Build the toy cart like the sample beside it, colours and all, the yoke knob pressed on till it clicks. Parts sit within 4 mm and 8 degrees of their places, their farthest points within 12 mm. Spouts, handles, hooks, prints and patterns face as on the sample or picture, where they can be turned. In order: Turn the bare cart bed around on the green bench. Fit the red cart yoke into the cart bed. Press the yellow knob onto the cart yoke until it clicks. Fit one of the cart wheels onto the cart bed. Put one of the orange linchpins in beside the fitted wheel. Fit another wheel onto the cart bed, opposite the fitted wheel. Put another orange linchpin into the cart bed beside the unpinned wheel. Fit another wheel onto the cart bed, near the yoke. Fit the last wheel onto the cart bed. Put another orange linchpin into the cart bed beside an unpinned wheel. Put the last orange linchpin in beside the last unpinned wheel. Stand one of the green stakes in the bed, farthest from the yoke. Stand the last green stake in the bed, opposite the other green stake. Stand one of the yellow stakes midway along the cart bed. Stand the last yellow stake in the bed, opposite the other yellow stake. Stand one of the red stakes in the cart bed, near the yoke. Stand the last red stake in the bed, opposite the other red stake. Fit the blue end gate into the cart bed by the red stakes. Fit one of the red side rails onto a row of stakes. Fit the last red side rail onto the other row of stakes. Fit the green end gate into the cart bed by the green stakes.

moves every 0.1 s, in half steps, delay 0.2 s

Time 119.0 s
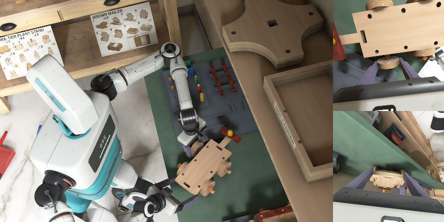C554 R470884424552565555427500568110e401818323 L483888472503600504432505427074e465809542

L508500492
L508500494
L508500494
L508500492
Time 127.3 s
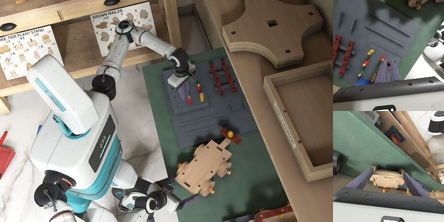C554 R470883424549569553427500568110e405813325 L476869527500600500432500427012e417806578

L557486409
L557488409e593504438
L556488411e586498430
L558486411e578502426
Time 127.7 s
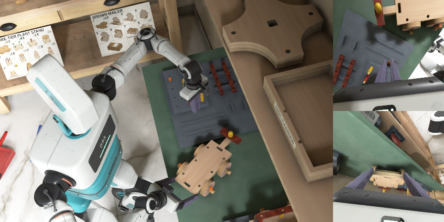C554 R470883424549569552427500568110e405813325 L488866507499600499432499427012e441811568

L558488411
L560488413
L560488413
L562488413
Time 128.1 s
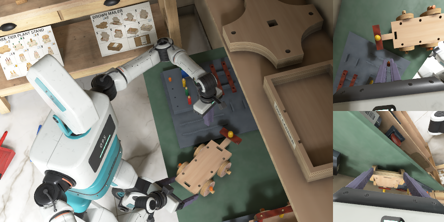C554 R470883424549569552427500568110e405813325 L501863487499600500432499427012e459811551

L562488413
L558492411
L557494409498500498500
L544500410
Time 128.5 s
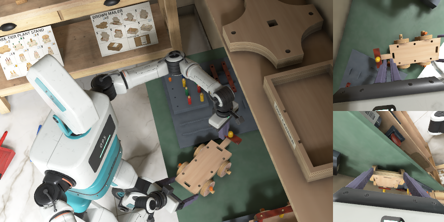C554 R470883424549569552427500568110e405813325 L515861467499600500432499427012e471809529

L530508415
L503520432
L478534451
L468552466
